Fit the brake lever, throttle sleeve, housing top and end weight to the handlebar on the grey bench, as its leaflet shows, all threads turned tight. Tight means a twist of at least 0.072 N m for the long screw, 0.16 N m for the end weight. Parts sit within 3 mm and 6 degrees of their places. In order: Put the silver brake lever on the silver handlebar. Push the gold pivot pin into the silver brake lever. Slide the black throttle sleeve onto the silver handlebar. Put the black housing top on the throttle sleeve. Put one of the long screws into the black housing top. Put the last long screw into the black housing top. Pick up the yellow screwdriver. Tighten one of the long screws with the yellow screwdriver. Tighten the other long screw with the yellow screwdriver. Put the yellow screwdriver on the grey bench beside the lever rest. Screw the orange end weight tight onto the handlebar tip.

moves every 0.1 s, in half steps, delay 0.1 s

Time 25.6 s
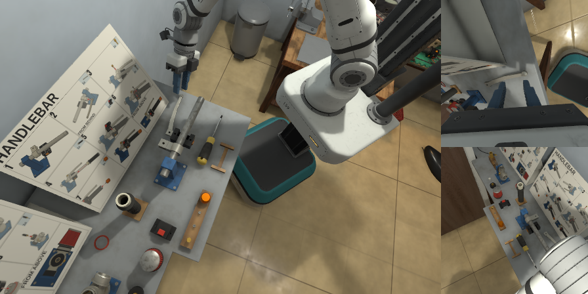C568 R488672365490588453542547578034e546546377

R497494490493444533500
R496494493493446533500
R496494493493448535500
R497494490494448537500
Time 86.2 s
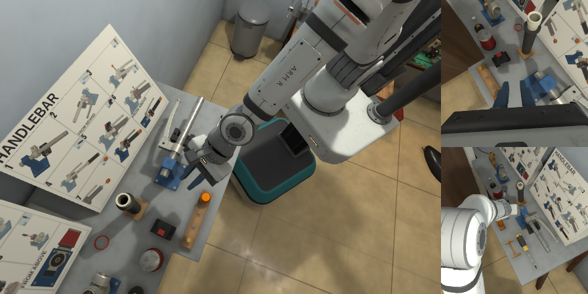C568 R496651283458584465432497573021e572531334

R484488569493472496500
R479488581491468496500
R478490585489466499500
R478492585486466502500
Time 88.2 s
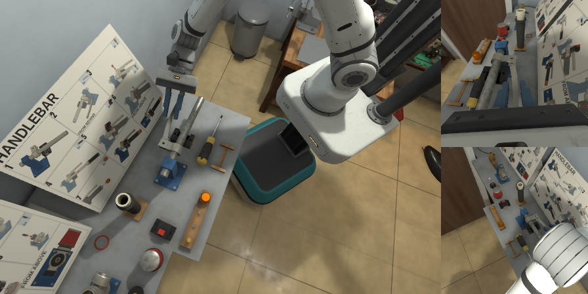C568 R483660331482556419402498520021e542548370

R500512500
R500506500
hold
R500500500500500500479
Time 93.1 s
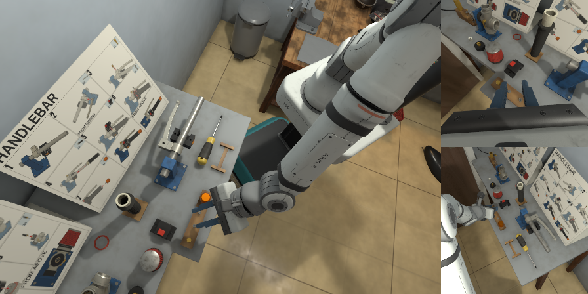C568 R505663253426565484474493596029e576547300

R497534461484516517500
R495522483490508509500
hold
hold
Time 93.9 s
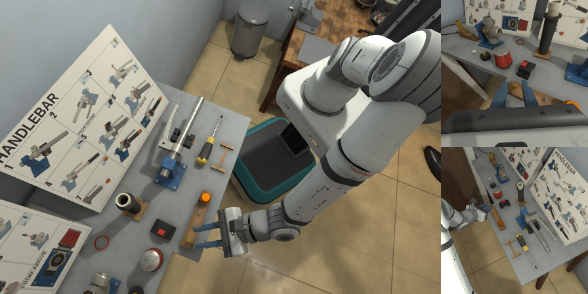C568 R504669246418555487484501599029e574556292

R476530494
R478528496
R485520498501500502500
R489514499
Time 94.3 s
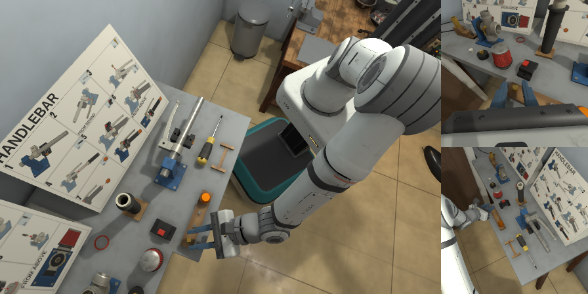C568 R499675245418555487485500599029e571561289

R493506498
hold
hold
R502500499500500500472
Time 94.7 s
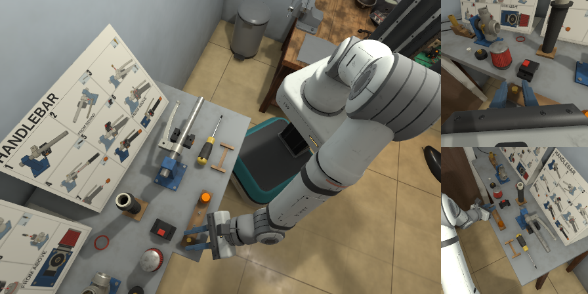C568 R498676244417555487485500599029e570562289

hold
hold
hold
hold
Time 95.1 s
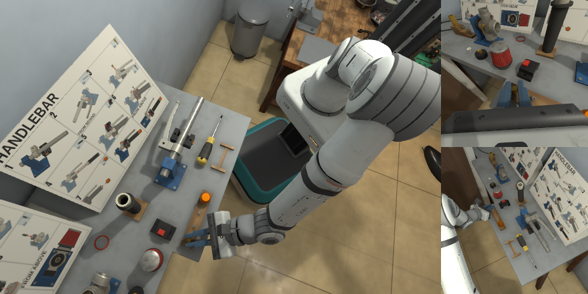C568 R499676244417555487485500599012e570562289

hold
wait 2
R501480502
R499458502500502500500
R496440514500506500500
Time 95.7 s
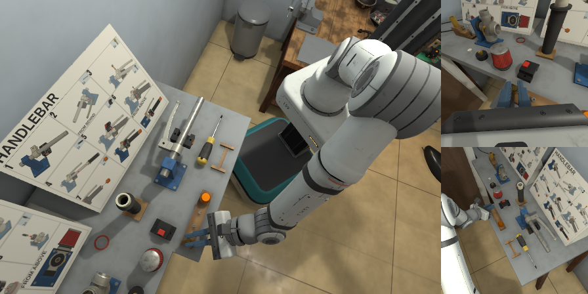C568 R498672245417555487485500599011e571559291

R490434530500510500500
R484430552500514500500
R477428573500518500500
R474432584500520500500
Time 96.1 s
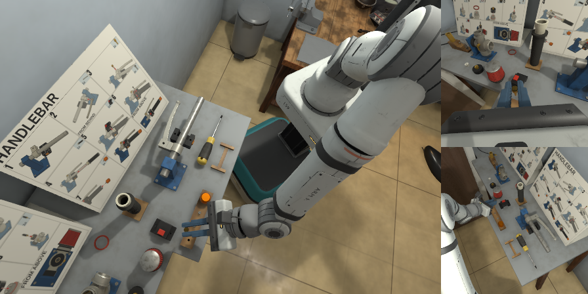C568 R495657255417555495495501600011e573548301

R471440589500520500500
R470448594500522500500
R469454598500522500500
R470460600502522499500
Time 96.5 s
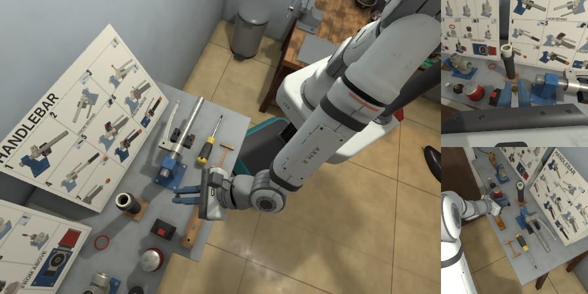C568 R489646275417555507510501600011e574539313

R469468604502524499500
R467478605500524500500
R467490605500524500500
R470506600500522500500
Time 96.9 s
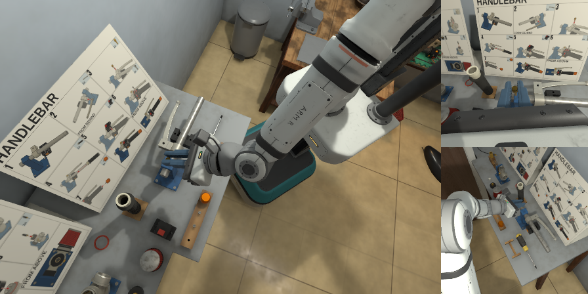C568 R482641297420556522527501596011e572535323

R475524588500520500500
R485536556501514502500
R494538524
R499524504
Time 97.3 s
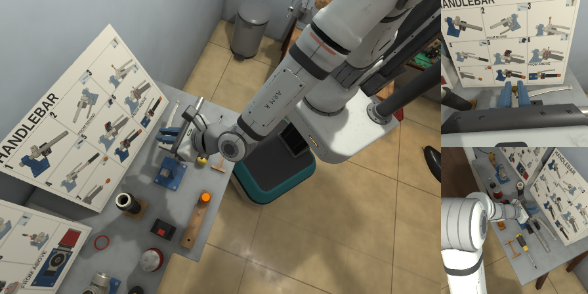C568 R478648310422555530536501593011e565538324

hold
hold
hold
R500500500499500498500
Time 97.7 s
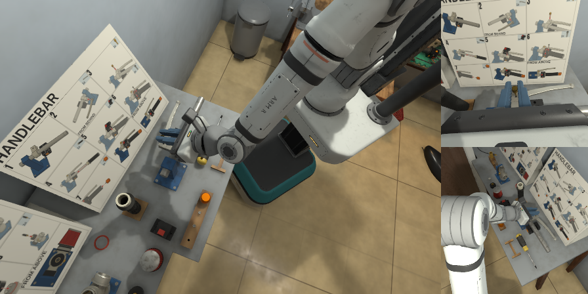C568 R478649310422555530536501593011e565539323

R500504500497500497500
R500506500495502497500
R500508500
R500510500
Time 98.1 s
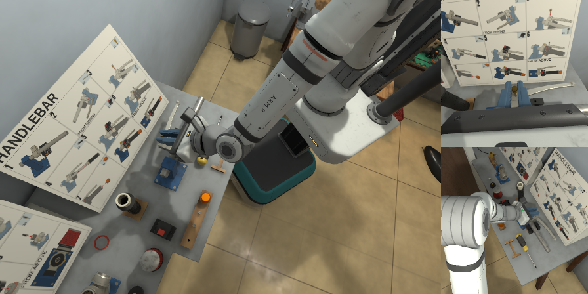C568 R478650310423557529537502593011e564539324

R500510500
R500508500
R500508500
R500508500
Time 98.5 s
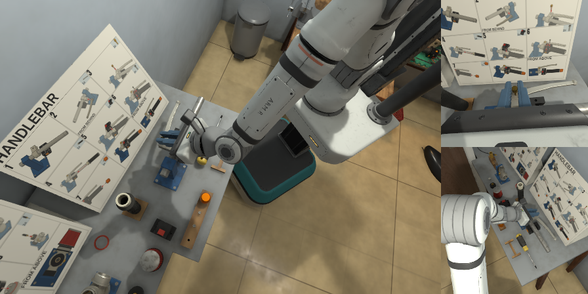C568 R478652310423557529537502593011e563540323

R500508500
R500508500
R500510500
R500510500
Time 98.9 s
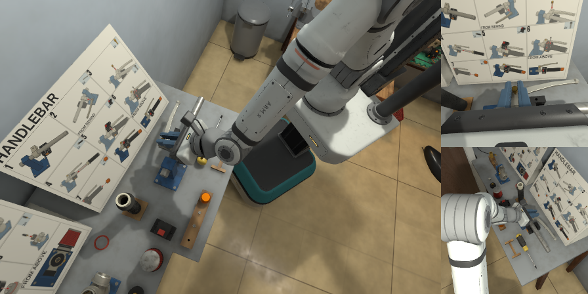C568 R478654310423557529537502593011e562541322

R500508500
R502508499
R502508499
R500508500
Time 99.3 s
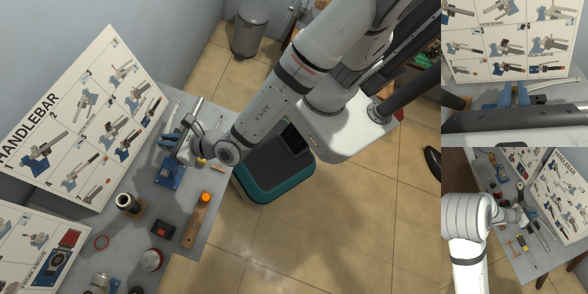C568 R478656310423557529537502593011e561542321

R500508500
R500508500
R500506500
hold
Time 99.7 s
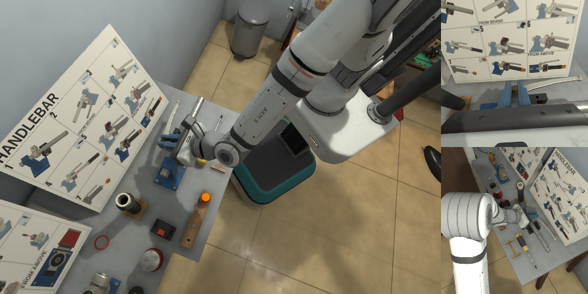C568 R478657310423556529537503593011e560543320

hold
R500500500500500500500
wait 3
R500502500500500500510
R500504500499500498500
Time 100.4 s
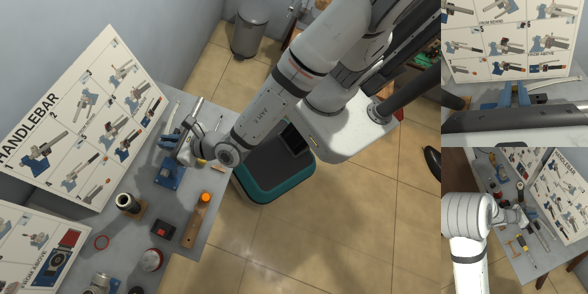C568 R478657310423556529537503593011e560543320

hold
R500502500
hold
hold
R510484497500498500537
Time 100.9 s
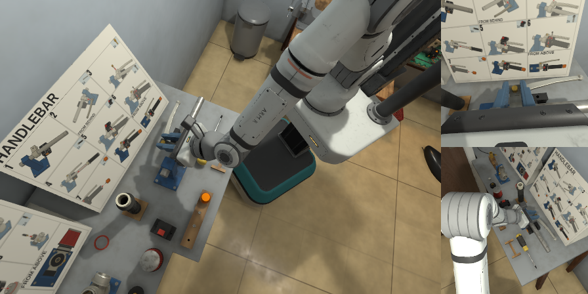C568 R478657310423557529537503593022e560543320

R518466489
R518456468500494500500
R511460443500488500500
R498472418502480501500
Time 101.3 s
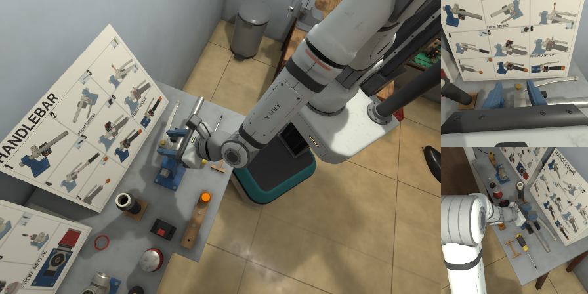C568 R481650303422557525532503595057e566539321

R489486401503476503500
R480498393501474504500
R474508393501476504500
R468516401501476504500
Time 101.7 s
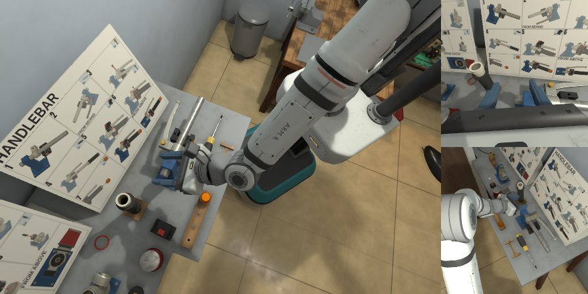C568 R477649279417554510513501599059e566543314

R464522410501478504500
R464522439501482504500
R470522467501488502500
R482514488
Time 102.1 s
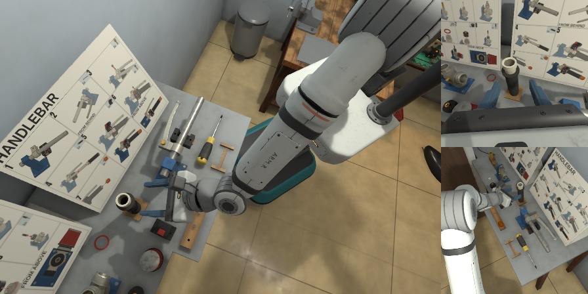C568 R470653268415553502502500600059e561550308

hold
hold
hold
hold
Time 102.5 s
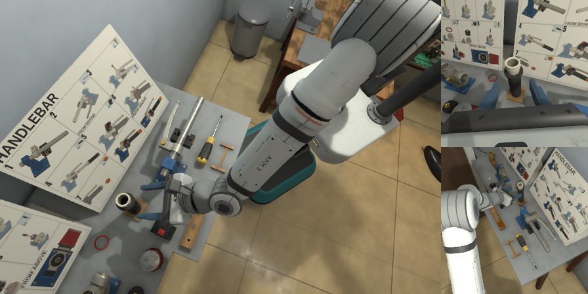C568 R469654267415553501502500600059e561551307

hold
R484512500
R469526500
R463532500
R466528499498500501500
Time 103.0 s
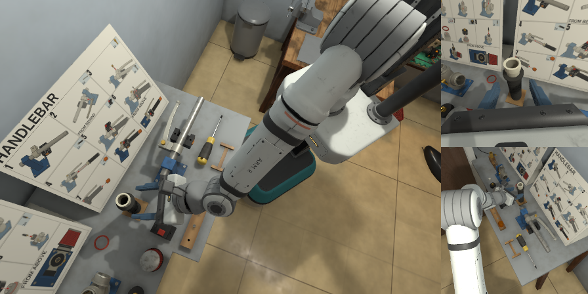C568 R463659267415553501502500600059e557555306

R471524500
R473522499
R477520500
R481516499
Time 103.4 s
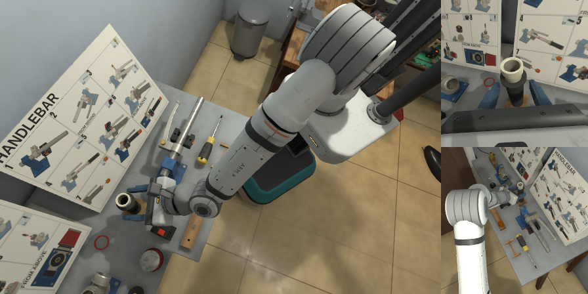C568 R458664267415552501502501600059e552560305

R485512500
R488508501
hold
hold
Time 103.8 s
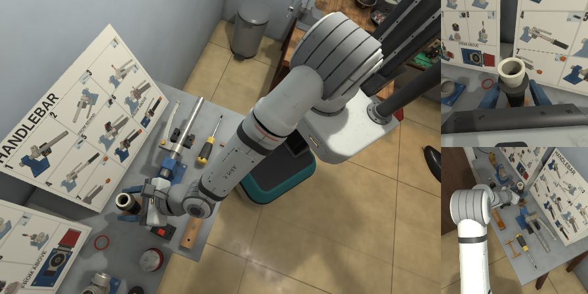C568 R456665267415552501502501600059e550563305

hold
R500500500500500500460
R500500500500500500460
R500500500500500500460
R500500500500500500460
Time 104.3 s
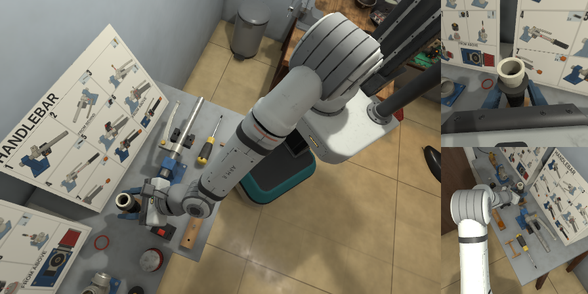C568 R456665267415552501502501600041e550563305

R500500500500500500460
hold
hold
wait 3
R500480500
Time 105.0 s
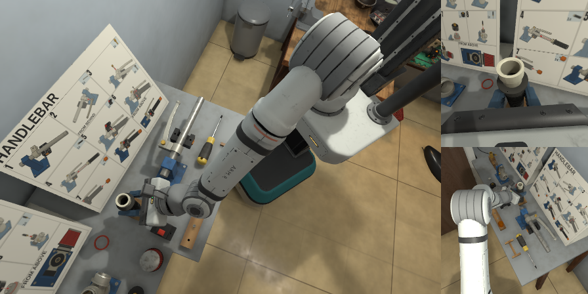C568 R456665267415552501502501600034e550563305

R500460500
R502446499
R503444503502500499500
R508438512507498494500
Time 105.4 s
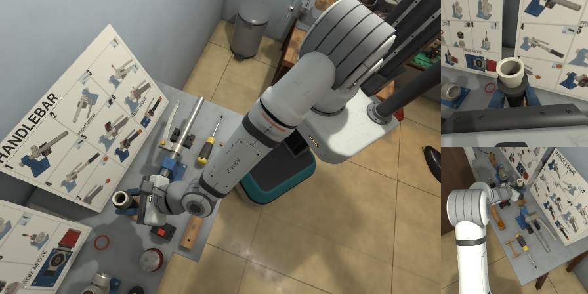C568 R456656267415553501502500600033e554557308

R514432529511496488500
R527430551516494483500
R538438568521492479500
R544448581525492476500
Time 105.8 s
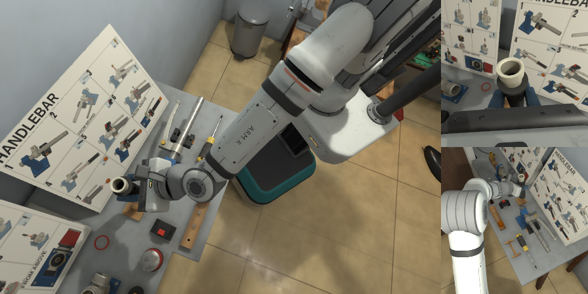C568 R461641277421561504496489599033e561544318

R548458588526492476500
R549468594526490476500
R550476596528490475500
R551484600528492475500
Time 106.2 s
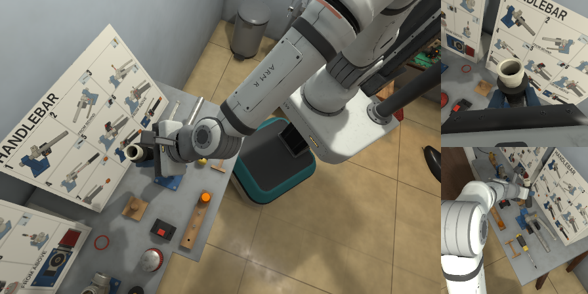C568 R471634297432572512486471595033e571533331

R553490599530492475500
R554496601531490477500
R554502601531490477500
R554508601531492479500
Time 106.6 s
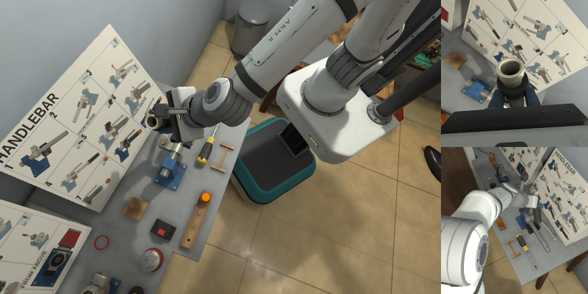C568 R482633318443579524473455585034e578527340

R553512599531492479500
R551516600533490478500
R551520600534490480500
R551528598532490483500
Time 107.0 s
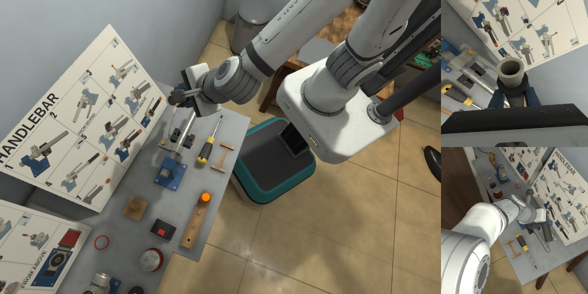C568 R495637342453579540458440568034e581525345

R550532596532492483500
R547538595534492482500
R546544591534490482500
R545552585533490484500
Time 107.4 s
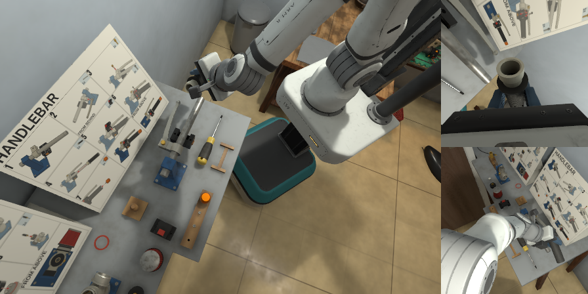C568 R505646361460573556445432549034e578526346

R541558578533492484500
R532570562532492487500
R525576543530492487500
R513564517523492492500
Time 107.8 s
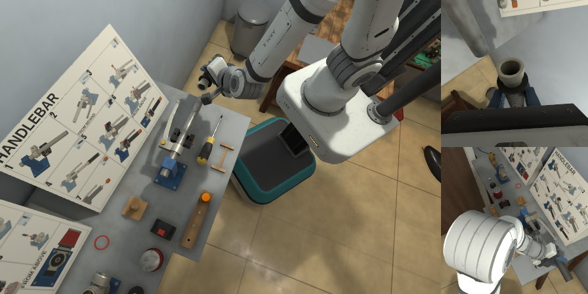C568 R511659373462564567437429532034e562534342

R501544498513496496500
R498522492506498498500
R499508496
hold
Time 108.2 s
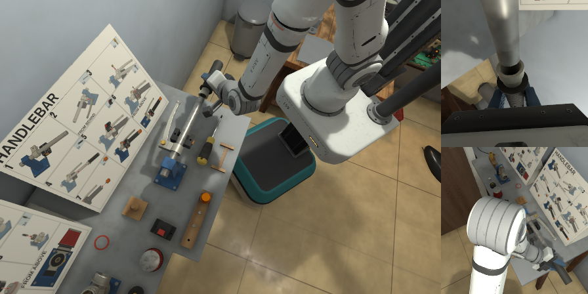C568 R511666372462560571435429526033e554541338

hold
R500500500498500501500
R499500498496502501500
R499500496
R498500492
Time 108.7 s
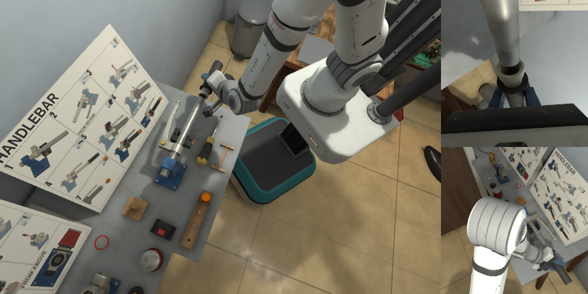C568 R511666372463561570435429528033e554540338

R495500489501500502500
R495498489
R497498488
R497498490
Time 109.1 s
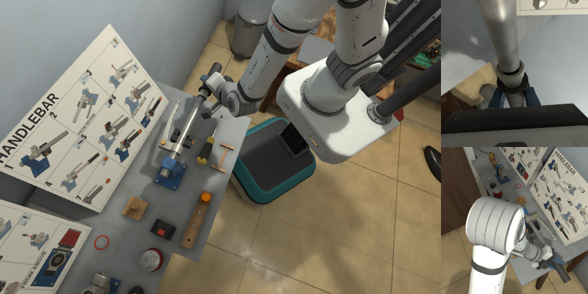C568 R510666370462561570436428528033e554541337

R498500492
hold
hold
R500498500
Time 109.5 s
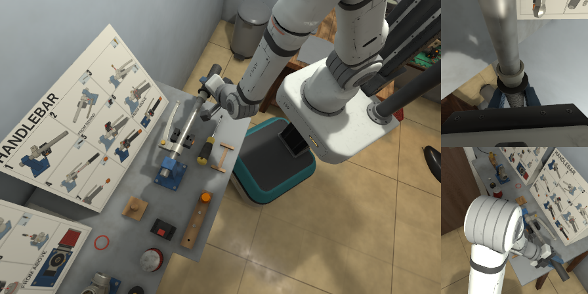C568 R510666368462561570436428528033e554541336

hold
R498500494
R494500485
R489498474
R485498461
R483498453
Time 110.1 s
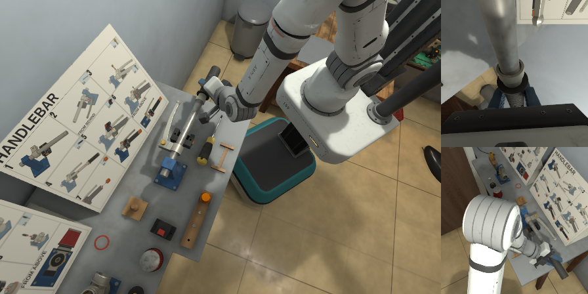C568 R508666364462561570436428527033e555542333

R479498448
R477498446
R476496444
R478496444
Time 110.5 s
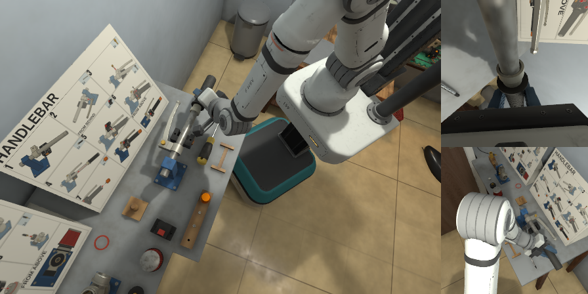C568 R503666353462560570436428527033e555544327

R478496446
R480496450
R481496455
R486496465
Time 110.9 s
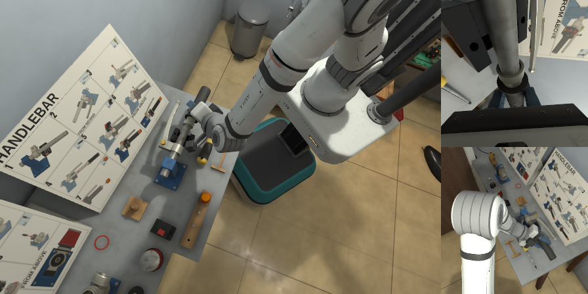C568 R499665341462560570436428527034e555547321

R488494472
R490494478
R491494484
R495494489
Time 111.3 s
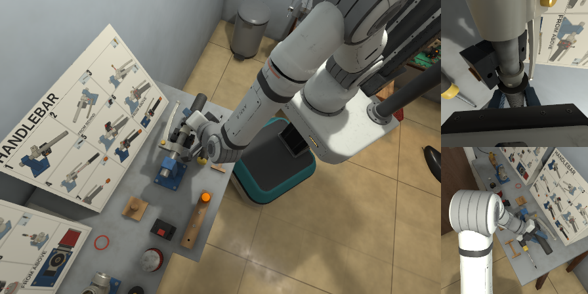C568 R497665336462560570435429527034e555548319

R496494493
hold
hold
hold
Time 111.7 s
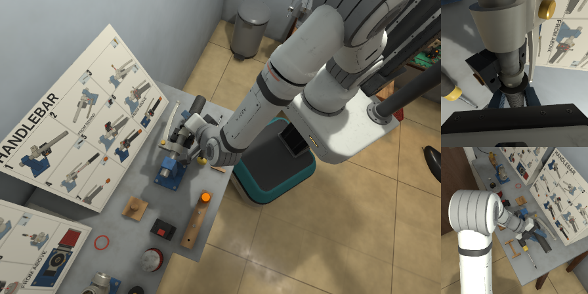C568 R496665335462560570435429527034e555548319

R497494497
R496494495
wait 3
R500498500500500500500
hold
hold
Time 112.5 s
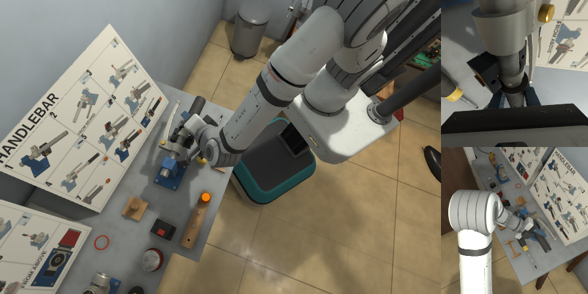C568 R496665334462560570435429527033e555548318

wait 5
R500500500500500500519
R500498500
R498496501498502501500
hold
hold
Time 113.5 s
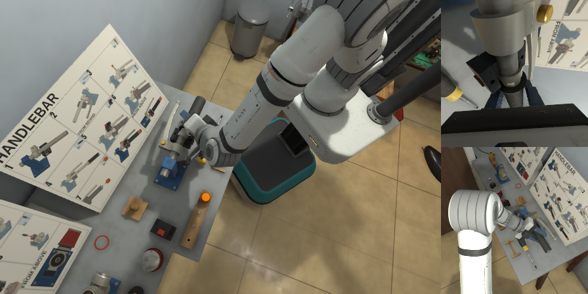C568 R496665334463561570436429528050e555548319

hold
hold
hold
R507484488
R516470475
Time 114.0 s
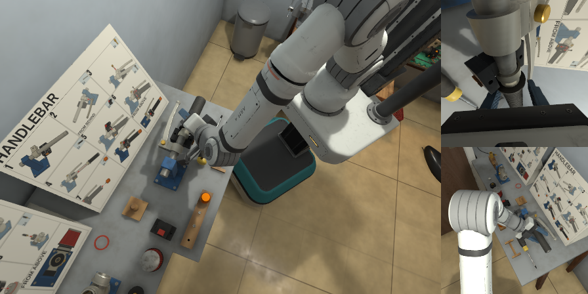C568 R496664334463561570436429528052e556547319

R520462467
R517462466497498503504
R513462457485490506500
R510460445472482510500
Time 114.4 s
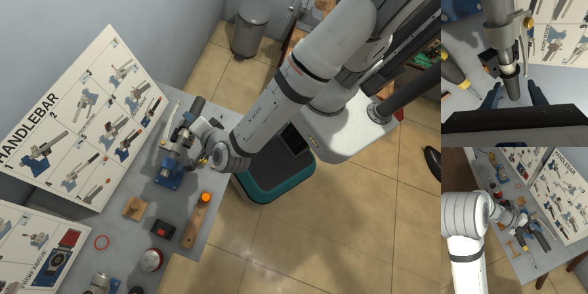C568 R500656325459563566436429529056e564541319

R501462429458476514500
R493466415450472516500
R484474405445472511500
R478482398444472508500
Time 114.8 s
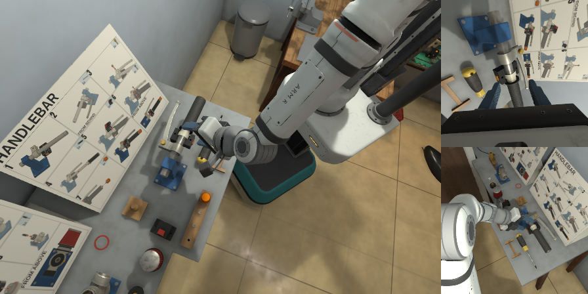C568 R499648308442575532437434541056e576532327

R470492394442474502500
R468502388443474495500
R465514385445476489500
R466522393450478485500
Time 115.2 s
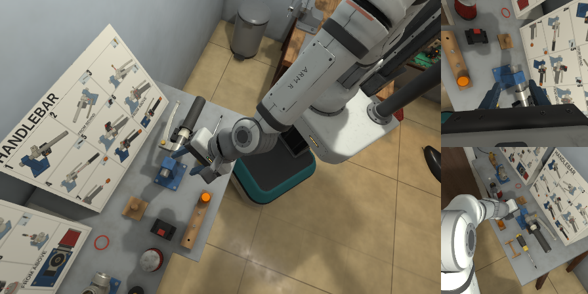C568 R493648284442581489427455551056e575532329

R472522425463482488500
R484514459479490491500
R488508472486494494500
R489510474488494495500
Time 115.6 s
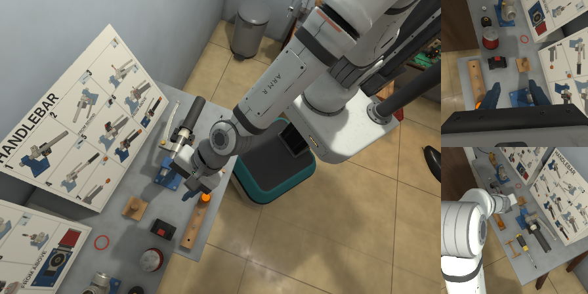C568 R489652272450581469419470551056e568535327

R492514477490494493500
R492512479490494493500
R492510477490494493500
R492512477492494492500
